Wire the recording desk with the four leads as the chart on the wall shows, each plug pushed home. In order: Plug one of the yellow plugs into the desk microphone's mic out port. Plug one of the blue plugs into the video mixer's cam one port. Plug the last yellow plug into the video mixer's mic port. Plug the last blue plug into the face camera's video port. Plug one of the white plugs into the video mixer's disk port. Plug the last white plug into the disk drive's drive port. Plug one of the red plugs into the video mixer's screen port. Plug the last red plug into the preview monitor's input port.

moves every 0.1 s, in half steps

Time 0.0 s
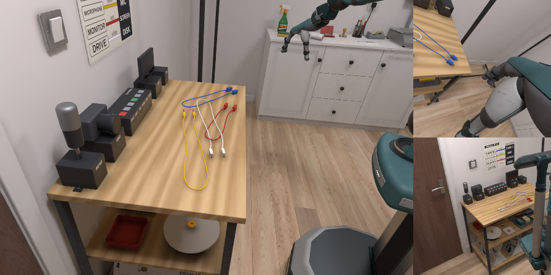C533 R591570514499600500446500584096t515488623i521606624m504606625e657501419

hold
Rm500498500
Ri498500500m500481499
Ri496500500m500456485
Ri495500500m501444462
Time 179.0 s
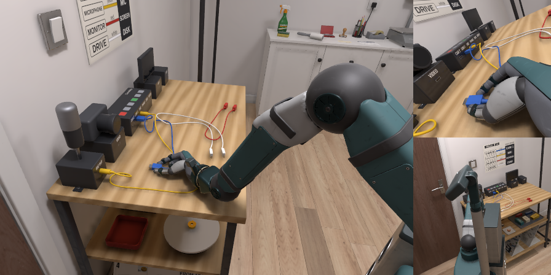C533 R471628403407536511512499599009t516529624i515561626m506544567e550538335

R500476500t500511498i502489497m500499500
R497456505t500512497i502488496m500500498
R495444511t500508498i501491498m500500497
R492442516500500500500t500507498i501493498
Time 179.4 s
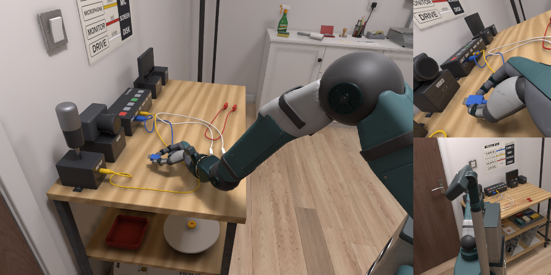C533 R470619405407536511512500599008t515529625i515561626m506544566e552533333

R491446518
R493456514500500500500
R495470511
hold
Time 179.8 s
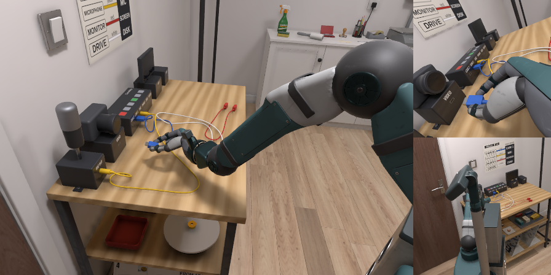C533 R469611407407536512512500599008t515529624i516561626m507544565e555529331

R499496502500500500500
hold
hold
R484506513500498493500
R467514528498496484500
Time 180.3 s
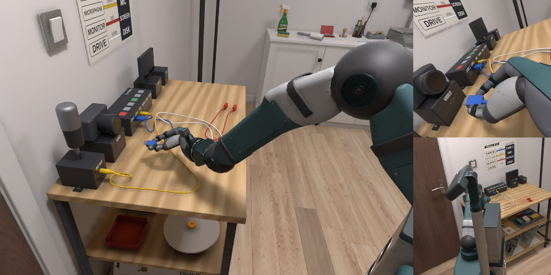C533 R466612409409539511511500599008t515529624i516561626m507544565e555529331

R448522545495494475500t501508498i501492498
R437526554494492469500t500510498i501491497m500501499
R436524549496492473500t501511498i502489497
R441520535499492483500t501512497i502488496m500501498
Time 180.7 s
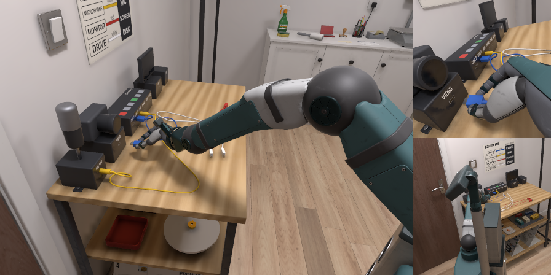C533 R454618419417556504506502600008t515529625i516561626m507545564e549539336

R451514520500494493500t501514496i502487496
R462510510499496497500t501515496i502486495
R481504504
R496502502t501510497i502490497
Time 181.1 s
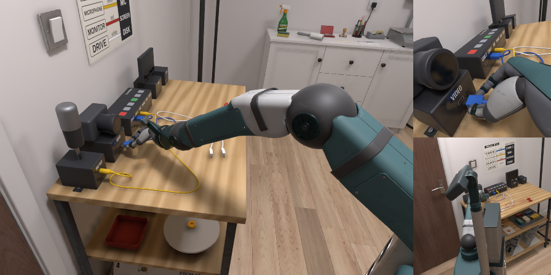C533 R447620420419558502503502600008t515530625i516560626m507545563e545546338

Rt501507498i501493498
Rm500500501
hold
Rt500508498m500499502
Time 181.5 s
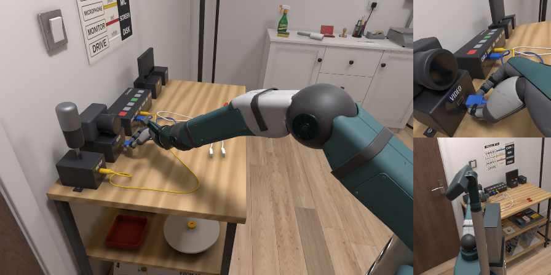C533 R447620421419558502503502600009t515529625i516561626m507545564e545546338

R498500499
R494500501
R493500500
R493500500
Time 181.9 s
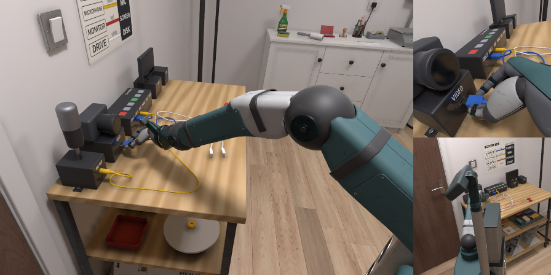C533 R446620421418558502503502600008t515529625i516561626m507544565e545547338

hold
R497500501
R497500501
R496500499
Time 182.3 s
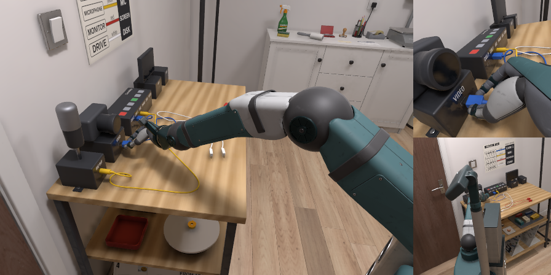C533 R445620421418558501503502600008t515529625i516561626m507544565e544548338

R496498499
R494500498500498500500
R494500498
Rt502508498i501492498
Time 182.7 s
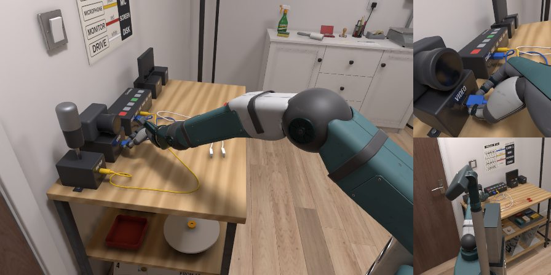C533 R445620421419558501503502600008t514529624i516561626m507544565e544548338

Rt502509498i501491497
Rt502511498i501489497m500501499
Rt502512497i502488496
R496500499t503518495i503482494
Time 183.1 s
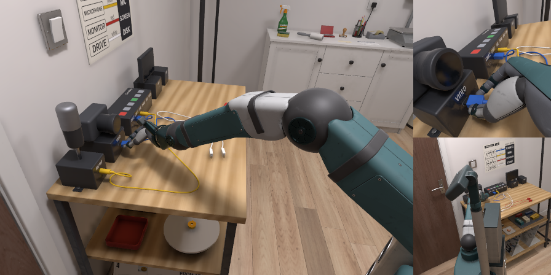C533 R445620421418558501502502600008t515530625i515561626m507545564e544548338

R493500496t503524491i504476490
R490500493m500500499
R488500492500498500500i502475489
R487496491t503523492i494477490
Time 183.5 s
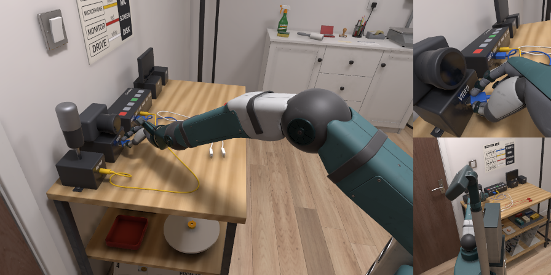C533 R443619420418558501502502600000t511538622i523557625m507545563e543548338

R489502491t505517494
R493508493500498500500i500478490
hold
hold
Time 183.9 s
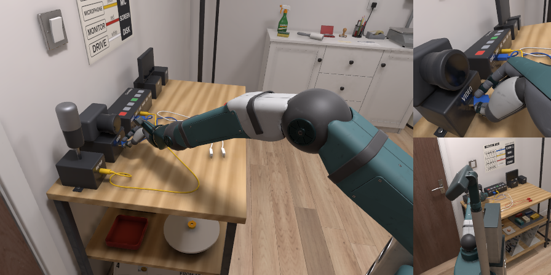C533 R443619419418557501501500600000t508538622i518559626m507545563e543548337

R494510494
hold
R496508495
R502504497
R507502497498500499500
R511500498
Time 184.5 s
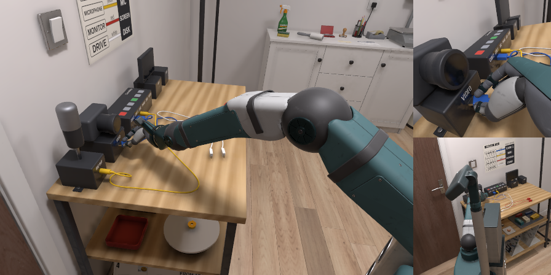C533 R443619419418557501502501600000t510538622i519559626m507545563e543547337

R511500498498500499500
R507498500498500499500
Rt503510497i500483493
Rt502504499i500489496m500500499
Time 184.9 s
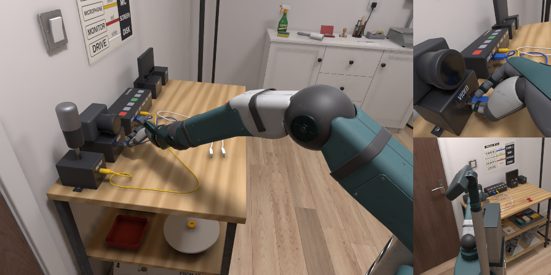C533 R445619419418558501502501600000t513537623i516559626m507545563e544546337

Rt501504499
Rt501506498
R503498499500500500500t500507498
R515492496
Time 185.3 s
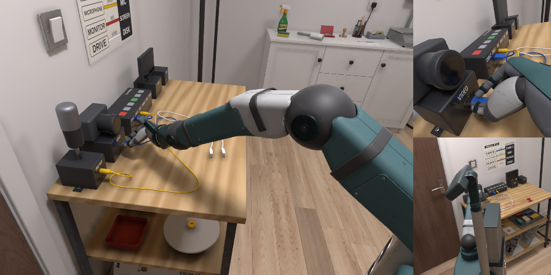C533 R445618419418558501502501600002t513535623i517559626m507545562e544546337

R531486494500502500500
R545482494500504500500
R548482493500504500500
R539484495500504500500t500508498
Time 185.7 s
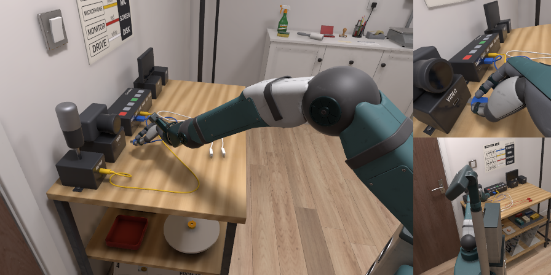C533 R454615418418558503505501600002t512535623i517559626m507545562e549539335

R529488496t499509497i501489496m500500501
R514494497t499508498i501490497
hold
R500500500498500499500
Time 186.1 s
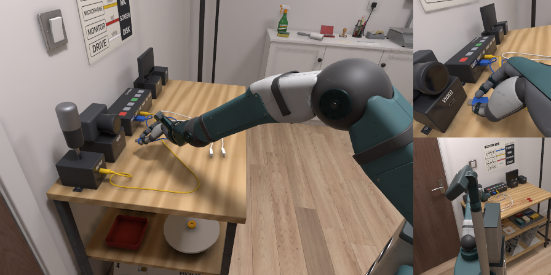C533 R457613418418558504506501600002t510535623i517559626m507545563e551536334

Ri501489496
hold
R502502497
R511506481503496495500
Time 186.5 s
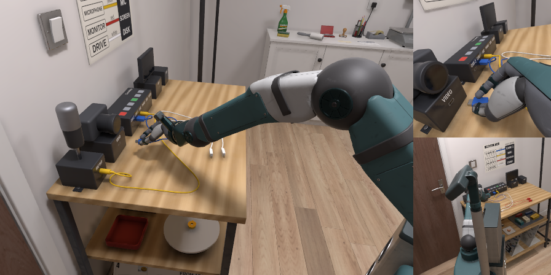C533 R457614417419558504506501600002t510535623i516559626m507545563e551535334

R524512461507492490500
R536518440510488485500
R540524433511486483500
R531532443509488487500t501510496i502487495
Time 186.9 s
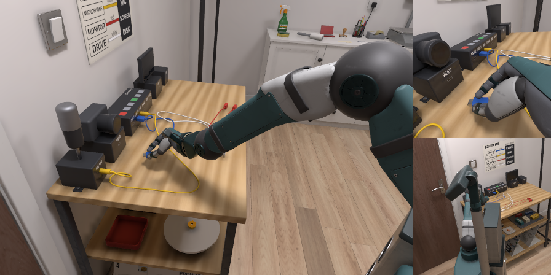C533 R465618405425566502497494600002t510535623i516559626m507545563e554529330

R517540463504492491500t501512495i502485494
R507542483502496494500t501510496i502487495
R501534496t501505499i501493498
R501520498t501501500i501498499
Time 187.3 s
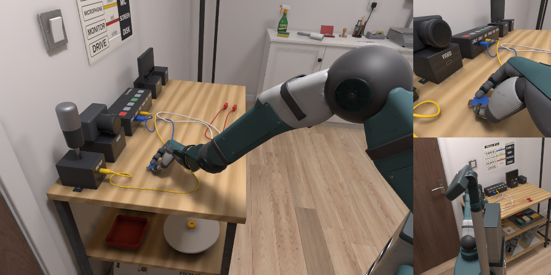C533 R467626402427568501494492600002t509535623i516559626m507545563e553530331

Rt501498501i500501500
R500504500t501497500i499504500
Rt501494500i499507500
Rt504486501i499515500m500501503
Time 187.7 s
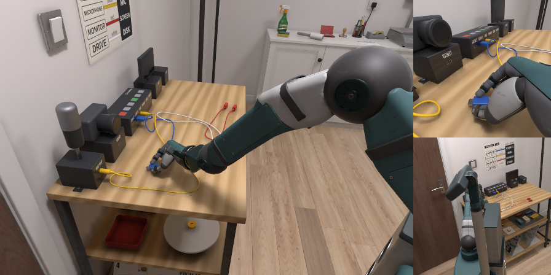C533 R467626402427569501494492600008t510531623i516562625m507545563e552531331

Rt504489501i498517500m500499507
Rt504493501i498514499m500500506
Ri499505500m499500506
Rt502499500i500498500m499499505
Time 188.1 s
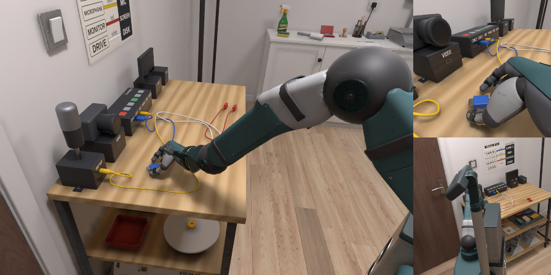C533 R467626402427569501494493600025t514522624i514577625m506545570e552531331

R501496498i500495500
R509480497i501496500m500499503
R522466493500502500500
R538464475
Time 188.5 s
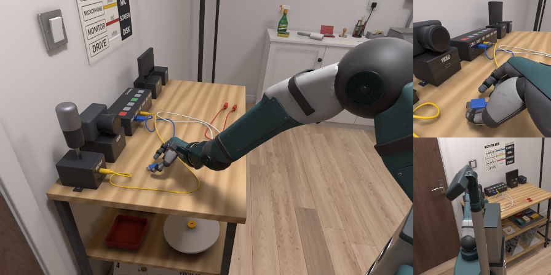C533 R470622401427569501495493600022t515521624i515573625m506543574e555528329

R548472460i500499500
R544482460
R529490471500500500500
R513496484
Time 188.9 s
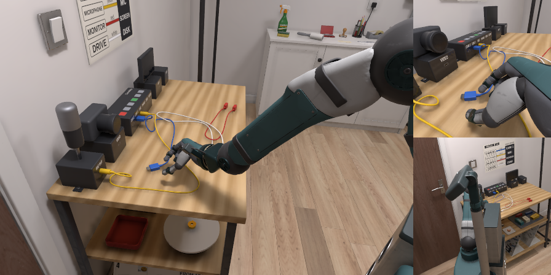C533 R478618394427568502495492600022t515521624i515573625m506543574e560520324

hold
hold
hold
R496498502499496490500
R493494507501492481500
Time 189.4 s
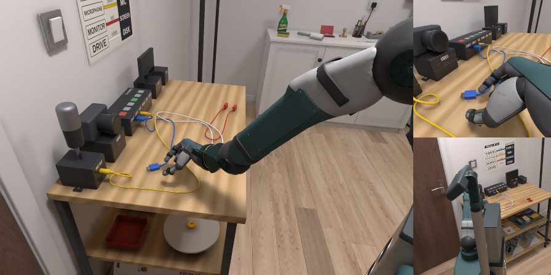C533 R478618393429570501494493600022t515521624i515573625m506543574e561520323

R491492513500486471500
R489492517500482464500
R489490517499480461500
R490492515497480464500
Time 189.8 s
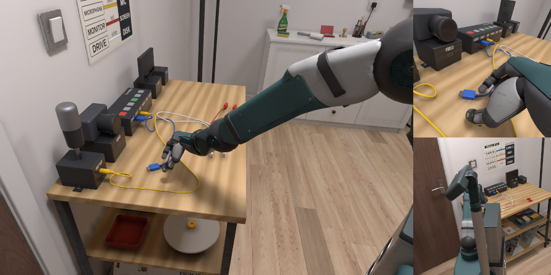C533 R477617396448585493480496598022t515521624i515573625m506543574e561520324

R492494512497484472500
R493496510498488482500
R497496505
R499498502499498497500
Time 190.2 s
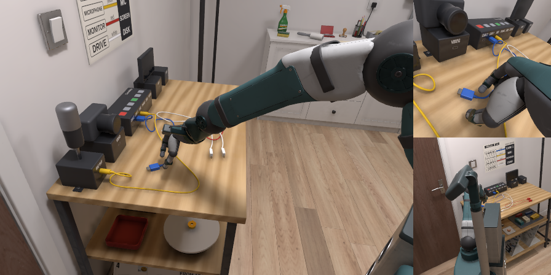C533 R476617398462592488472501596022t515521624i515573625m506543574e559521325

hold
hold
R492510509
R482518519
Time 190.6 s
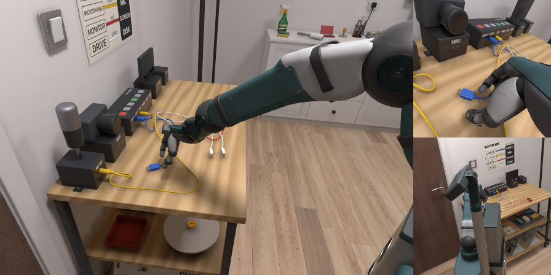C533 R475617398462592488471501596022t515521624i515573625m506543574e559522326

R472526527
R471530529
R477532520
R485532512
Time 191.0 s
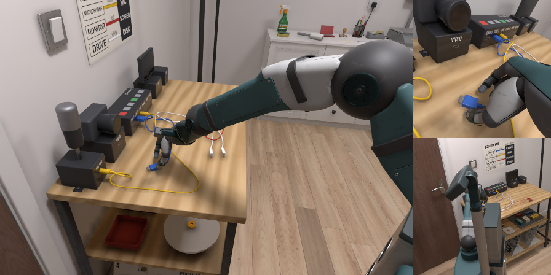C533 R470623404463592487471502596022t515521624i515573625m506543574e554529331

R491528503502498501500
R493524500
R498514499
hold
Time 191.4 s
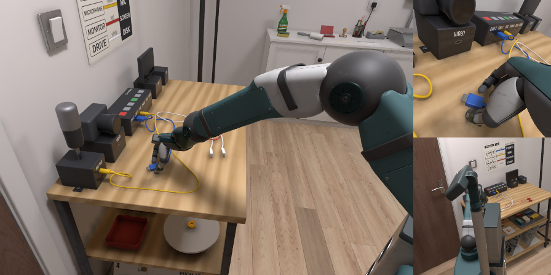C533 R468627404462592488470501595022t515521624i516573625m506543574e552532332

Rt500505500i500496500m500500499
Rt501509499i501491499m500500497
R500508500t501511498i501489498
Rt500511498i501490498m500500497
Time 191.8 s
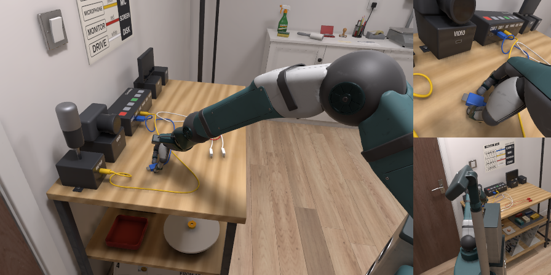C533 R468628404462592488470501595011t517528623i517564624m506543571e552532332

Rt499509498i500493498m500500497
Rt499507499i500495499m500500497
Rm500500497
Rt499507499i500495499m500500497
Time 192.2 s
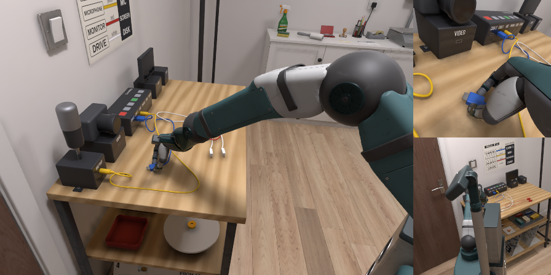C533 R468628404462592487470501596008t517530623i516563624m506543568e552532332

Rt499508499i500494499m500500497
R502504501499504504500t499506499i500496499m500500497
R503506499498512513500t499505499i501497500m500500497
R504508501497520522500t499504499m500501498
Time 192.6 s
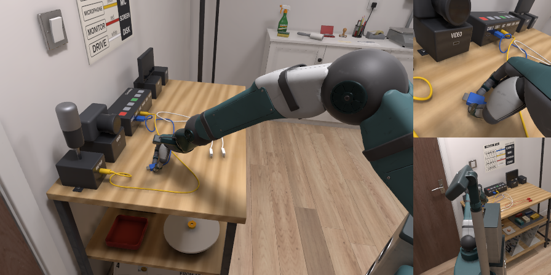C533 R468628404456589489476500597008t516531623i516563624m506544564e552532332

R507508500494526530500t499502500i500498500
R508510498494528537500m500501501
R508510498496528543500t500501500i500498499
R508512498497526544500i500497499m500500502
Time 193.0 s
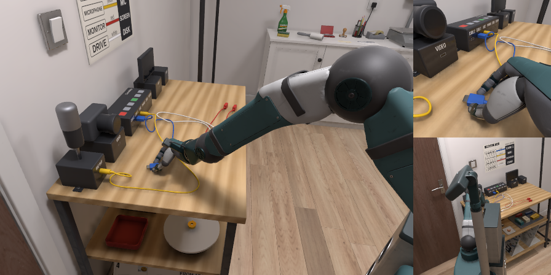C533 R469628404432573497495500600009t516531624i516564625m506545564e553531331

R507514497498522547500m500500502
R507512497501520549500
R507514497502516547500t499502500i500498500m500500502
R504512498502512540500
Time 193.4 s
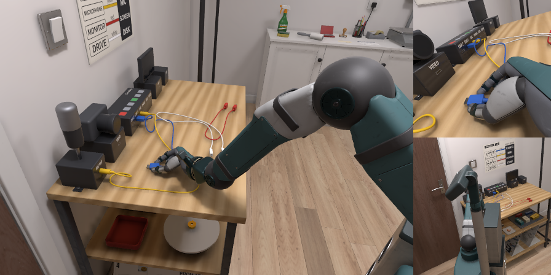C533 R469628404412546508509499600009t517530624i516564625m506544566e551535334

R504510498502508530500
R501508498501504517500
R501506498500502507500m500500501
R500506500
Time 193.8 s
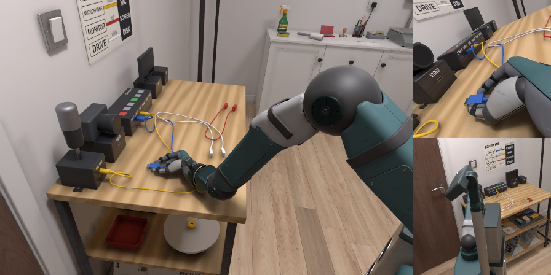C533 R469628404407536510511499599009t516530624i516564625m506544567e549538336

hold
hold
R500492500t500506499i501494499
R498476499t500510497i501490497m500500499
R495456504m500501498
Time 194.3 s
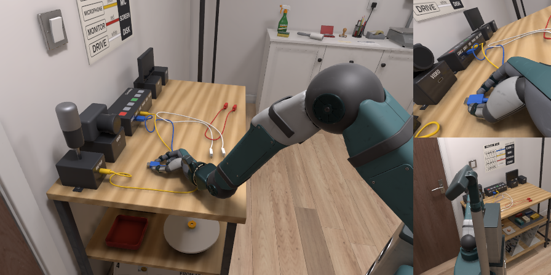C533 R469626404407536510511500599008t516531624i516563625m506544567e550537335

R494444508t500505499i501494499m500500497
R493440517t500504499i501496499
R492446519m500500499
R493458514500502500500i500495499
